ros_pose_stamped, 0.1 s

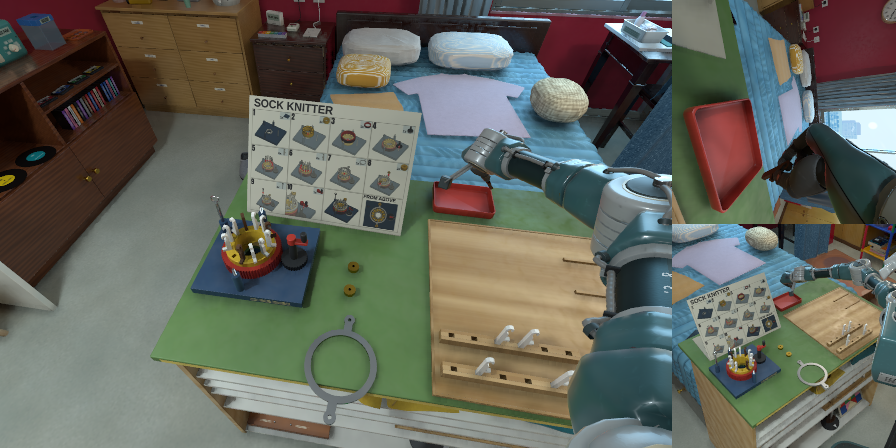R 634 -624 102, -7 -61 -79, 99 -12 1, 0, tips 15 37 124, 16 58 126, 7 44 66, -10 42 59, -22 41 53. Base. Head -20 47. Camera 128 -33 651, 64 -23 -73, -34 -94 0
pose: {position: {x: 0.6343, y: -0.6244, z: 0.1023}, orientation: {x: 0.708, y: 0.627, z: -0.241, w: 0.218}}
gripper: {position: 0.0000}
thumb: {thumb_x: 0.0147, thumb_y: 0.0375, thumb_z: 0.1242}
index: {index_x: 0.0157, index_y: 0.0580, index_z: 0.1260}
middle: {middle_x: 0.0067, middle_y: 0.0440, middle_z: 0.0662}
ring: {ring_x: -0.0104, ring_y: 0.0416, ring_z: 0.0589}
little: {little_x: -0.0216, little_y: 0.0406, little_z: 0.0535}
base: {forward: 0.0000, left: 0.0000, turn_left: 0.000}
head: {pan: -0.349, tilt: 0.821}

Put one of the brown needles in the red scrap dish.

pose: {position: {x: 0.6381, y: -0.6253, z: 0.0784}, orientation: {x: 0.706, y: 0.631, z: -0.237, w: 0.217}}
gripper: {position: 0.0002}
thumb: {thumb_x: 0.0161, thumb_y: 0.0448, thumb_z: 0.1226}
index: {index_x: 0.0168, index_y: 0.0504, index_z: 0.1238}
middle: {middle_x: 0.0067, middle_y: 0.0439, middle_z: 0.0660}
ring: {ring_x: -0.0106, ring_y: 0.0418, ring_z: 0.0586}
little: {little_x: -0.0212, little_y: 0.0406, little_z: 0.0535}
base: {forward: 0.0000, left: 0.0001, turn_left: 0.000}
